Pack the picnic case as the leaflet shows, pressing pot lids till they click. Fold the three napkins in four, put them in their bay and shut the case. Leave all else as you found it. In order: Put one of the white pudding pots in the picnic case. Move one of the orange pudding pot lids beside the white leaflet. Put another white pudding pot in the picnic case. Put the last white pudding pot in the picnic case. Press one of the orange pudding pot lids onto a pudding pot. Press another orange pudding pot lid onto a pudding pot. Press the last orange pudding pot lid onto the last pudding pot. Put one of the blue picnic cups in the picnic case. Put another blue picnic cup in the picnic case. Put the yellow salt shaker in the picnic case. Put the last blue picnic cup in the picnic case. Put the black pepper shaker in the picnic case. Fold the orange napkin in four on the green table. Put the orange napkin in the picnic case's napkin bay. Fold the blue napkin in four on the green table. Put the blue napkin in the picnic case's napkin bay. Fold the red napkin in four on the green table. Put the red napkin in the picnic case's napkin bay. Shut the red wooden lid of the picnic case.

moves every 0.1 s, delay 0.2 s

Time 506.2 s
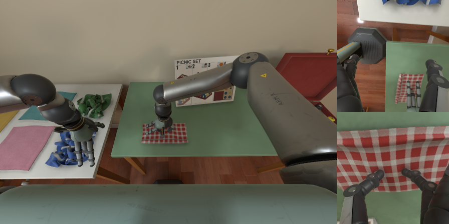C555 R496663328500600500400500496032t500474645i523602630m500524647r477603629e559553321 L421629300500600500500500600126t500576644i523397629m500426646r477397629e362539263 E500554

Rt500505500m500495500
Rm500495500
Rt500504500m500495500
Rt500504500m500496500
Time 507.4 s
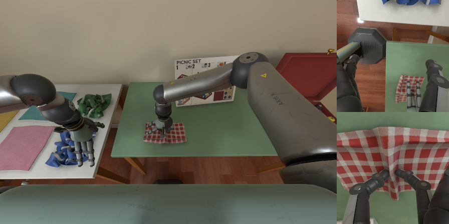C555 R496663328500600500400500496007t500486645i523602630m500510647r477603629e559553321 L421629300500600500500500600126t500576644i523397629m500426646r477397629e362539263 E500554

Rt500505500m500494500
hold
Rt500501500m500497499
Rt500505498i500499500m500492496r500499501
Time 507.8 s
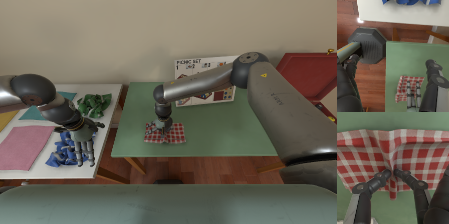C555 R496663328500600500400500496001t500488645i523602630m500507648r477603629e559553321 L421629300500600500500500600126t500576644i523397629m500426646r477397629e362540263 E500554

Rt500509497i500496503m500487494r500495504
Rt500509496i500493506m500486494r500492507
Ri500494505
Ri500495503r500494505
Ri500496503r500493505
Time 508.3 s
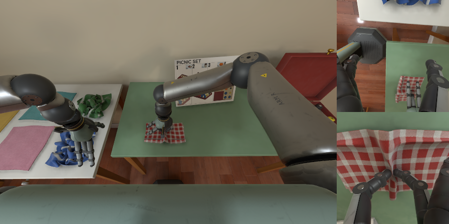C555 R496663328500600500400500496001t500489645i523594636m500507647r477598633e559553321 L421629300500600500500500600126t500576644i523397629m500426646r477397629e362539263 E500554

Rr500494504
Ri500495503
R501501498i500498501r500496503
R501497498r500495503
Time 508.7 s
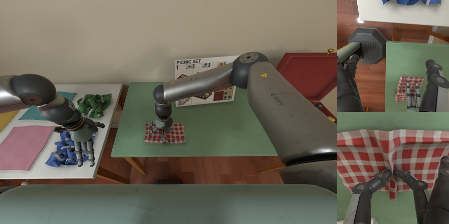C555 R496663328500600500400500496001t500489645i523590639m500507647r477590639e559553321 L421629300500600500500500600126t500576644i523397629m500426646r477397629e362539263 E500554

R501492499i500498501r500496502
R501488499i500496502r500499500
R501486498r500499501
R501485499i500496502r500496502
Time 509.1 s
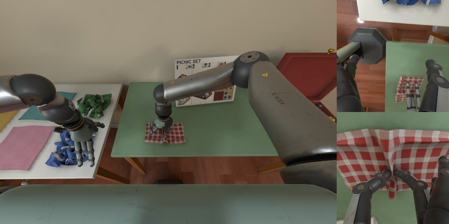C555 R496661328500600500400500496000t500489645i523587641m500507647r477585642e560551320 L421629300500600500500500600126t500576644i523397629m500426646r477397629e362539262 E500554

R501485499i500496502r500497502
R501486499i500496502r500501499
R501487499r500500499
R501488499i500497501
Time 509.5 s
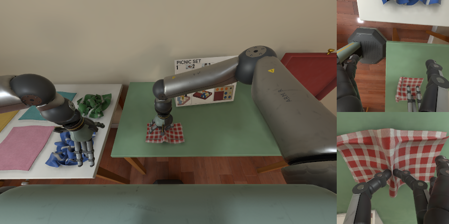C555 R496655328500600500400500496000t500489645i523582643m500507647r477583644e561548320 L421629300500600500500500600126t500576644i523397629m500426646r477397629e362539262 E500554

R500489499r500497501
R500493499i500498501r500495502
hold
hold
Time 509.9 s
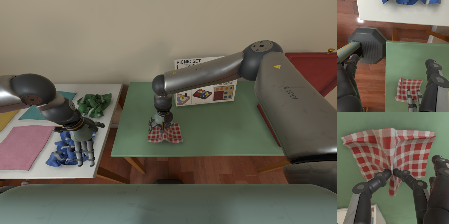C555 R496650328500600500400500496000t500489645i523579645m500507647r477582643e561545320 L421629300500600500500500600126t500576644i523397629m500426646r477397629e362539262 E500554

Ri500499500
R501499499
R501494499
R501488499
R501485499
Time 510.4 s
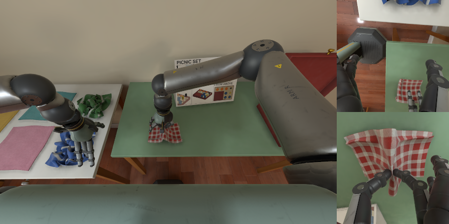C555 R496650328500600500400500496000t500489645i523577645m500507647r477578645e562545320 L421629300500600500500500600126t500576644i523397629m500426646r477397629e362539262 E500554

R501485499
R501484499500501500500
R501484499
R501484499
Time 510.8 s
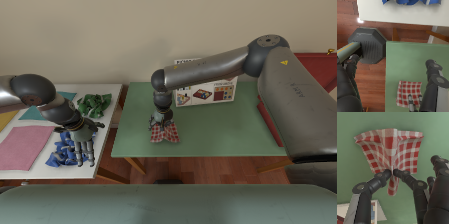C555 R496644328500600500400500496000t500489645i523577645m500507647r477578645e563541320 L421629300500600500500500600126t500576644i523397629m500426646r477397629e362539262 E500554

R501483499e500486498
R501483499500501500500e499480497
R501483499e496478496
R500484498e499484497
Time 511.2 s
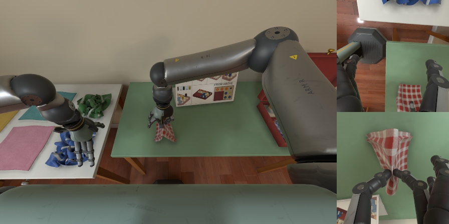C555 R496637328500600500400500497000t500489645i523577645m500507647r477578645e563535319 L421629300500600500500500600126t500576644i523397629m500426646r477397629e362539262 E500554

R501485498e501490498
R501486499
R501488500500501500500
R501493499
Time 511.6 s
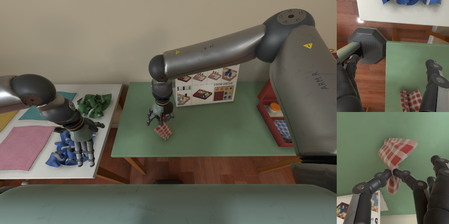C555 R496630328500600500400500497000t500489645i523577645m500507647r477578645e563529318 L421629300500600500500500600126t500576644i523397629m500426646r477397629e362540263 E500554

hold
hold
hold
hold
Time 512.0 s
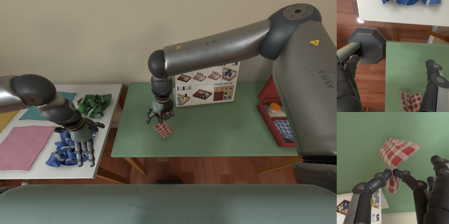C555 R496628328500600500400500498000t500489645i523577645m500507647r477578645e564528318 L421629300500600500500500600126t500576644i523397629m500426646r477397629e362540263 E500554

hold
hold
hold
hold
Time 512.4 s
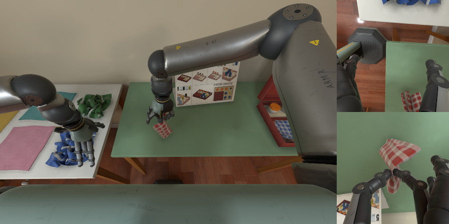C555 R496628328500600500400500498000t500489645i523577645m500507647r477578645e563528318 L421629300500600500500500600126t500576644i523397629m500426646r477397629e362540262 E500554

hold
hold
hold
hold
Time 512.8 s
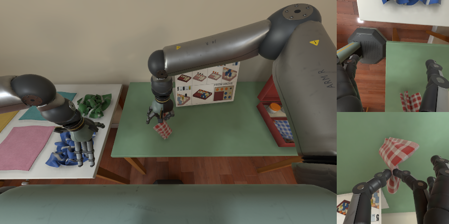C555 R496628328500600500400500498000t500489645i523577645m500507647r477578645e563528318 L421629300500600500500500600126t500576644i523397629m500426646r477397629e362540262 E500554

hold
hold
hold
hold
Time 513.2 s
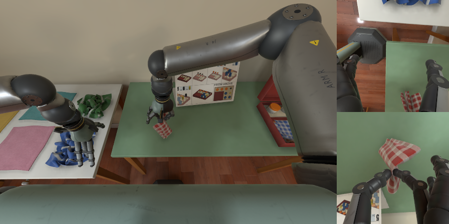C555 R496628328500600500400500498000t500489645i523577645m500507647r477578645e563528318 L421629300500600500500500600126t500576644i523397629m500426646r477397629e362540262 E500554

B500495500
B500484500
B500470500
B501458500
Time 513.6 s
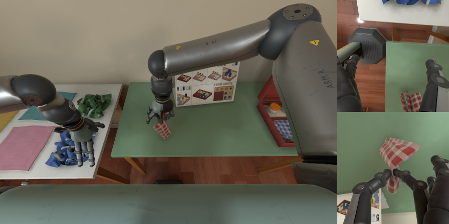C555 R496628328501600500400501498000t500489645i523577645m500507647r477578645e566528318 L422630300500600500500500600126t500576644i523397629m500426646r477397629e365539263 E500554

B501449499
R504499499500500501500 B501442499
B501438499
B501438500
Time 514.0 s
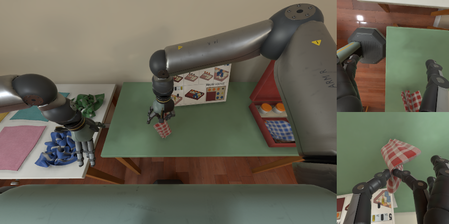C555 R497628328500600500400500498000t500489645i523577645m500507647r477578645e568528318 L422629300500600500500500600126t500576644i523397629m500426646r477397629e366539263 E500554

B500442500
B500446500
B501454499
B501466499
